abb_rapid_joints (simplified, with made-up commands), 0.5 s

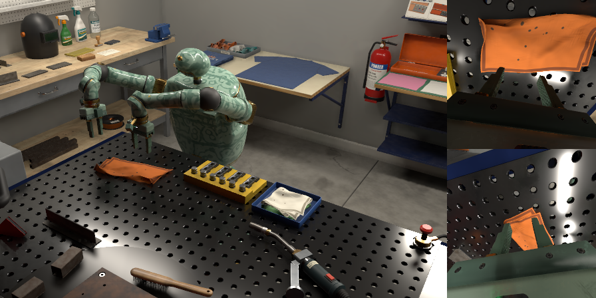R joints 137 50 -106 98 -100 101 -75, 566 -245 128, 12 16 -98, -99 1 -12, 40. L joints 138 6 -109 83 152 -96 99, 521 -16 106, 0 0 -100, -1 -100 0, 64. Torso joints 170. Base. Camera 1786 1235 1026, -74 -49 -47, -56 83 1
T_ROB_R: MoveAbsJ [136.8,50.2,-105.9,97.7,-100.0,100.5,-75.5], v10, fine, tool0;
T_ROB_R: g_MoveTo 39.6;
T_ROB_L: MoveAbsJ [137.7,5.6,-108.5,83.4,151.6,-96.3,98.6], v10, fine, tool0;
T_ROB_L: g_MoveTo 64.0;
Set_torso [170.1];
Set_base [0.0,0.0,0.0];

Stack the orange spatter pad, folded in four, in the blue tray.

T_ROB_R: MoveAbsJ [142.4,59.8,-105.5,107.3,-102.0,103.9,-76.3], v150, fine, tool0;
Set_base [-0.1,-0.3,0.0];
